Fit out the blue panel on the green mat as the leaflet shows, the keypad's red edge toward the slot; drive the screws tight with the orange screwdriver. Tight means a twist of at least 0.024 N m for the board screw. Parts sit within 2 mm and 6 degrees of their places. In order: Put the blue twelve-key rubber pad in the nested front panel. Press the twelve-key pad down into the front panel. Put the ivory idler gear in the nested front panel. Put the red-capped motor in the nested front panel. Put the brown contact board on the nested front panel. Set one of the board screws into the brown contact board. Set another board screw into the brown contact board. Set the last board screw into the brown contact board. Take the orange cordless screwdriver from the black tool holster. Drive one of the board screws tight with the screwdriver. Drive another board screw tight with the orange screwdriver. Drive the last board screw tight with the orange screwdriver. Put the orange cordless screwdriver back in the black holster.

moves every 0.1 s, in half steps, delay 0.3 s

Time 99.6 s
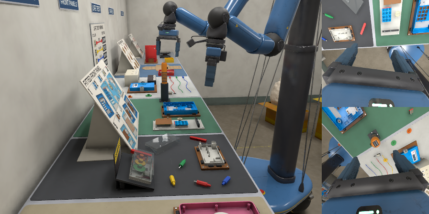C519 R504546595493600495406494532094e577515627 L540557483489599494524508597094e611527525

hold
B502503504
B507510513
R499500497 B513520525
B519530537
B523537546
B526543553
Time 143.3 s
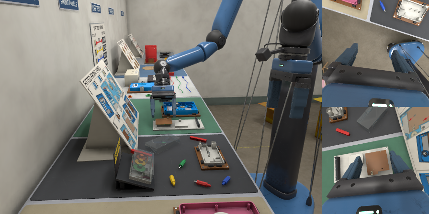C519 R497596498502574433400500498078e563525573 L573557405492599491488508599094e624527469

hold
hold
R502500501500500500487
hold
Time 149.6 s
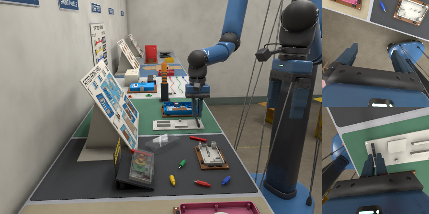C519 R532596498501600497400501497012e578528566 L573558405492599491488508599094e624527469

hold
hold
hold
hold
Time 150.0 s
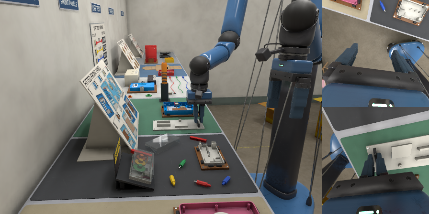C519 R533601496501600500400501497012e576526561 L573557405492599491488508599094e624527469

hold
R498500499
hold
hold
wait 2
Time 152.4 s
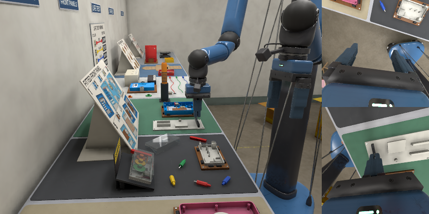C519 R531595498501600500400501497003e576526563 L573558405492599491488508599094e624527469

R454500580
R454500584
R457500579
R464502567
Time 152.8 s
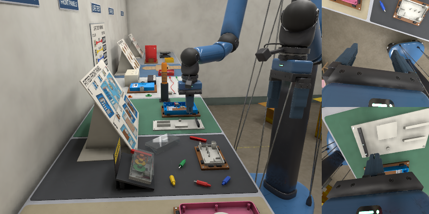C519 R524595512501600500400501497003e577528569 L573558405492599491488508599094e624527469

R471506553
R481516535
R489524521
R495516509
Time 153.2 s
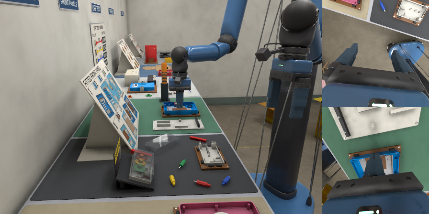C519 R515595528501600500400501497003e577530576 L573557405492599491488508599094e624527469

hold
R500500500
hold
hold
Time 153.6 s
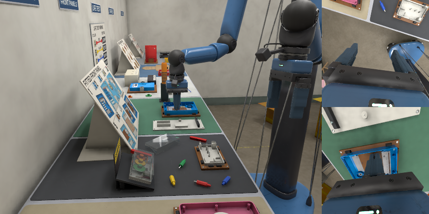C519 R513599532501600500400501497003e577530577 L573557405492599491488508599094e624527469

hold
R501504498499500502500
R501508498
R500508500
R500506500
R500504500
R500504500
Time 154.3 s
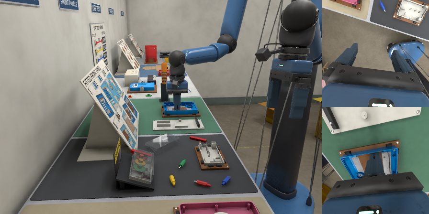C519 R513600532500600500400500497003e577530578 L573558405492599491488508599094e624527469

hold
hold
hold
hold
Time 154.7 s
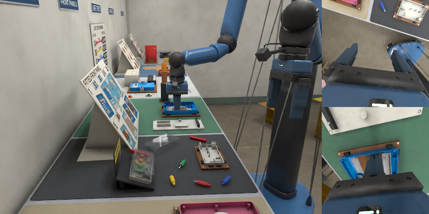C519 R513601531500600500400500497003e577530577 L573557405492599491488508599094e624527469

hold
R500500500502500501510
hold
hold
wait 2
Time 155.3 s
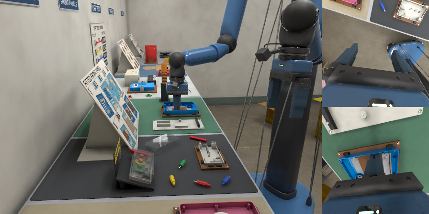C519 R512601531500600500400500497003e577530577 L573557405492599491488508599094e624527469

hold
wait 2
R503482499
R504464497
R509468487
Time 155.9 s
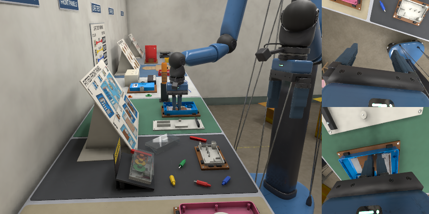C519 R512601531499600500400499497013e577530577 L573557405492599491488508599094e624527469

R519480474
R528490461
R535496448498500499500
R543500437
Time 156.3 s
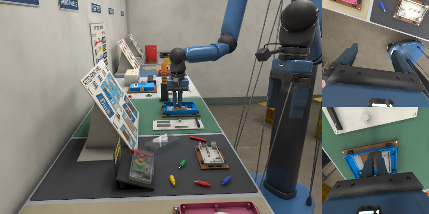C519 R513596530499600500400499497013e578530577 L573557405492599491488508599094e624527469

R548500428
R549500431
R544502440
R533510452
